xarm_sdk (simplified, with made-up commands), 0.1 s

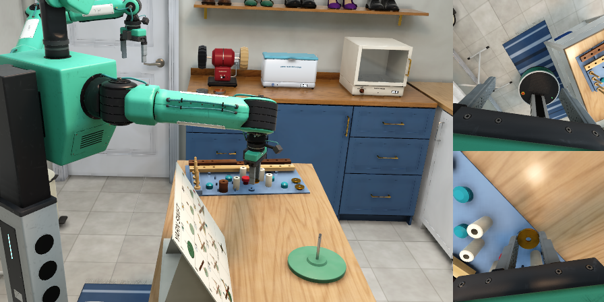R 564 -392 64, 0 0 -100, -98 -21 0, 36. L 569 252 431, 0 0 -100, 0 -100 0, 110. Base. Camera -814 -1265 818, 75 55 -37, 60 -80 4
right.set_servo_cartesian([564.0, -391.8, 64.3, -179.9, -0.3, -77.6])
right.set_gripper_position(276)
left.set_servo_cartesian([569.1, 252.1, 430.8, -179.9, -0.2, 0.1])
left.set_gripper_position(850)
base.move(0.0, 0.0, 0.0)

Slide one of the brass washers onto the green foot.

right.set_servo_cartesian([536.6, -435.3, 80.5, -180.1, -0.1, -77.6])
right.set_gripper_position(200)
left.set_servo_cartesian([568.1, 251.2, 431.4, -179.8, -0.2, 0.1])
